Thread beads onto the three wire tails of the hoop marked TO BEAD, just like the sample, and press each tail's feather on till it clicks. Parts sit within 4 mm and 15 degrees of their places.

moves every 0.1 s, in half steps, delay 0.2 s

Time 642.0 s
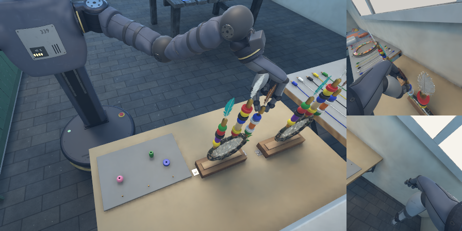C551 R371583293500600500541500409096t515488623i521606624m504606625r487607622l472604602e288569325 L562589329499592460400501507002t516466624i516444625m507455563r490458556l478458551e494590401

L500480502
L495486514504500500500
L490496523510500501500
L492500519510500501500
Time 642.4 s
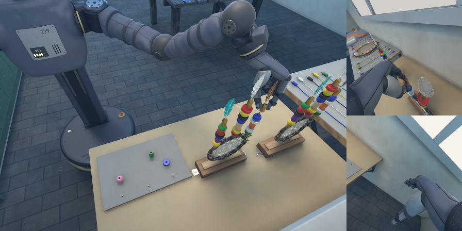C551 R371583292500600500541500409096t515488623i521606624m504606625r487607622l472604602e288569325 L561586329498592461400501507002t516466624i516444625m507455563r490458556l478458551e494588401

hold
L498500502
hold
hold
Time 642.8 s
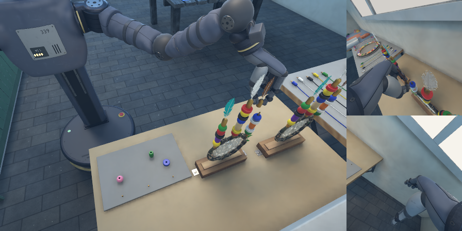C551 R371583292500600500541500409096t515488623i521606624m504606625r487607622l472604602e288569325 L560586333498594466400500507002t516466624i516444625m507455563r490458556l478458551e495588402

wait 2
L503502488
L504504478
L504506480500500498500
L505508492
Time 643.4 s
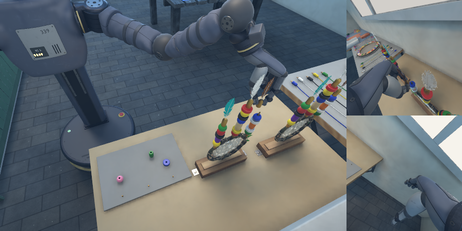C551 R371583292500600500541500409096t515488623i521606624m504606625r487607622l472604602e288569325 L560586332498594466400500507002t516466624i516444625m507455563r490458556l478458551e495588401

L506512498
L504512500
L502510500
L500506500
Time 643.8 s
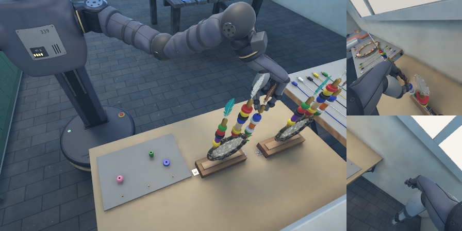C551 R371583292500600500541500409096t515488623i521606624m504606625r487607622l472604602e288569325 L561588329499594466400501507002t516466624i516444625m507455563r490458556l478458551e494587400

hold
hold
L500500502
hold
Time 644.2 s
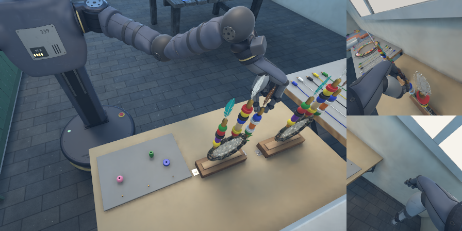C551 R371583292500600500541500409096t515488623i521606624m504606625r487607622l472604602e288569325 L562590329499594466400501507002t516466624i516444625m507455563r490458556l478458551e494588400

hold
L500504500t501490497i502509497r500499500
L500506500t500497499i500503499r500499500
L498502500t500501500i500499500r500501500
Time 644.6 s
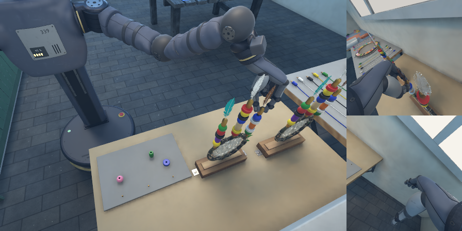C551 R371583292500600500541500409096t515488623i521606624m504606625r487607622l472604602e288569325 L562590329499594466400501507002t516466624i516444625m507455563r490458556l478458551e494589400

L498496500t500502500i499498500r500501500
L496488500t500502500i500498500
L494482500
L496484502
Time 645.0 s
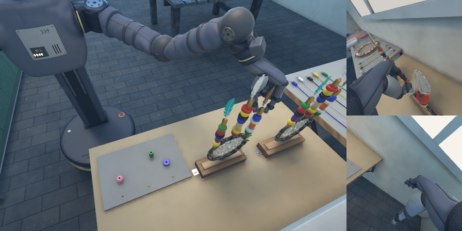C551 R371583292500600500541500409096t515488623i521606624m504606625r487607622l472604602e288569325 L561590329499594466400501507005t515469624i516442626m507455563r490458556l478458551e494589400

Lt500499500i499497500m500500502r500500501l500501501
hold
Lm500502504r500501504l501501503
Lm500501503
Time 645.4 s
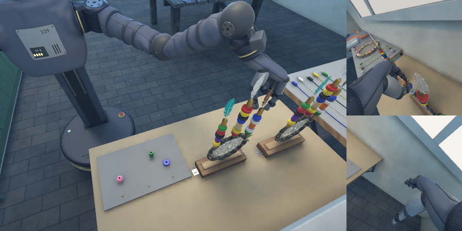C551 R371583292500600500541500409096t515488623i521606624m504606625r487607622l472604602e288569325 L561588329499594466400501507007t515469624i515440625m507455564r490458556l478458551e494587400

Lt500501501i500499500m500502505r500501507l501502506
Lm500502504
Lm500501504r500500504l500500503
Lr500500502l500500502
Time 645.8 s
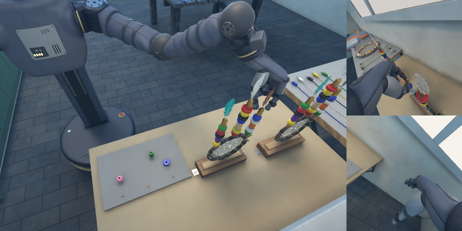C551 R371583292500600500541500409096t515488623i521606624m504606625r487607622l472604602e288569325 L561588329499594466400501507007t515469624i515438626m507458569r490460563l479461556e494587400

hold
L500500498m499499502
Lt500497500i500502500m499498502
Lt500493500i501505500
Li501505500m500499501
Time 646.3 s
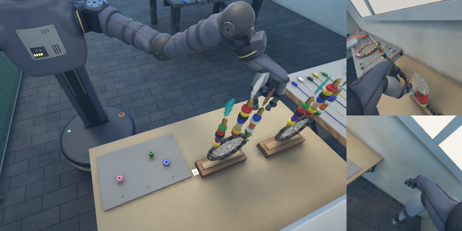C551 R371583292500600500541500409096t515488623i521606624m504606625r487607622l472604602e288569325 L561588329499594466400501507007t515469625i515437626m506458573r490460566l479461559e494587400

Lt500494500i501506500
Li500506500
Lt500495498i500504498
L500502498t501492497i501507497m500500497r500500498l500500498
